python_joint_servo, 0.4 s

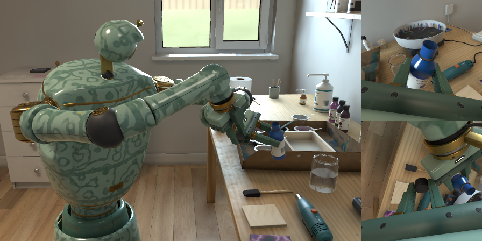R joints 116 -3 -74 72 -111 91 -124, 549 167 210, 5 50 -86, 11 86 51, 25. L joints 97 56 -80 134 52 -123 -69, 612 281 189, 90 35 -25, 26 -91 -33, 40. Torso joints 145. Camera 1085 -611 566, -67 68 -31, 71 70 -1
right.servo_j([2.024, -0.049, -1.295, 1.253, -1.932, 1.597, -2.170])
right.gripper.move(0.025)
left.servo_j([1.685, 0.969, -1.398, 2.337, 0.900, -2.155, -1.204])
left.gripper.move(0.040)
torso.move(0.145)

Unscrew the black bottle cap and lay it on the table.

right.servo_j([2.023, -0.046, -1.285, 1.255, -1.931, 1.588, -2.166])
right.gripper.move(0.019)
left.servo_j([1.676, 0.953, -1.412, 2.336, 0.886, -2.189, -1.197])
left.gripper.move(0.033)
